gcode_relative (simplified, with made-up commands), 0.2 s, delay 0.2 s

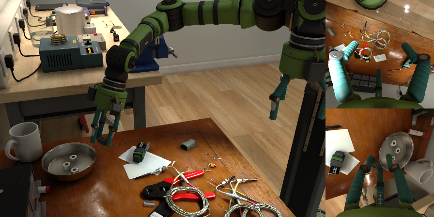R 485 -544 95, 39 -10 -92, 89 -22 40, 36. L 406 -77 267, 0 0 -100, 0 100 0, 102. Camera 1061 -40 601, -77 -41 -48, -47 88 0

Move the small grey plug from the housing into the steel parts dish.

T1 G91 G1 X14.6 Y-15.1 Z-6.0 A-0.1 B0.0 C-8.2 S30.3
